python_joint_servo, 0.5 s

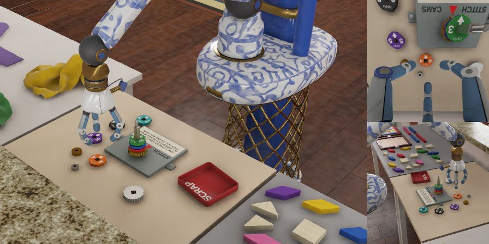R joints 1 48 -7 83 7 49 -70, 607 -50 93, 2 0 -100, 50 87 1, 57, tips 0 -37 146, 32 18 146, -32 18 146. Torso joints 489. Base. Camera 1387 925 980, -62 -54 -56, -66 75 2
arm.servo_j([0.009, 0.841, -0.127, 1.442, 0.128, 0.847, -1.230])
arm.gripper.move(0.057)
arm.move_thumb(0.000, -0.037, 0.146)
arm.move_index(0.032, 0.018, 0.146)
arm.move_middle(-0.032, 0.018, 0.146)
torso.move(0.489)
base.move(0.000, 0.000, 0.000)

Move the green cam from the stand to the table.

arm.servo_j([-0.093, 0.573, -0.132, 1.733, 0.097, 0.829, -1.135])
arm.move_thumb(0.000, -0.036, 0.146)
arm.move_index(0.031, 0.018, 0.146)
arm.move_middle(-0.031, 0.018, 0.146)
